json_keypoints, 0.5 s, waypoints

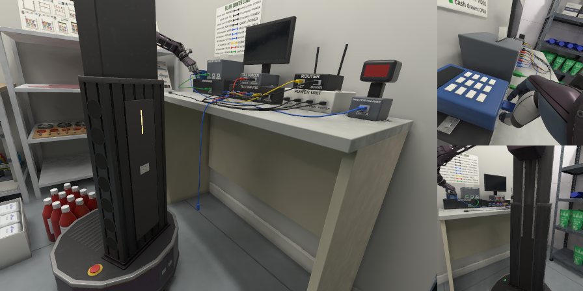R -4 -668 972, -30 -37 -88, -81 58 3, 15, tips 12 20 104, 12 59 106, 5 37 58, -8 34 52, -18 34 46. Base. Camera -684 530 939, 36 -88 -31, -92 -40 6
{"arm": {"points": [31.5, -624.2, 1077.3, 10.1, -678.7, 971.0, -18.7, -658.0, 972.1], "thumb": [11.6, 20.4, 104.4], "index": [12.5, 59.5, 105.8], "middle": [5.4, 37.4, 57.8], "ring": [-8.3, 34.5, 51.6], "little": [-18.5, 34.2, 46.3]}, "base": [0.0, 0.0, 0.000]}

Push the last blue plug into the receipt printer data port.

{"arm": {"points": [47.6, -490.9, 1103.3, 54.2, -556.7, 1001.6, 19.4, -550.3, 1001.4], "thumb": [12.4, 20.5, 104.5], "index": [12.5, 58.9, 105.8], "middle": [5.4, 36.2, 62.1], "ring": [-8.3, 33.4, 55.5], "little": [-18.0, 32.5, 49.6]}, "base": [0.0, -0.1, 0.000]}
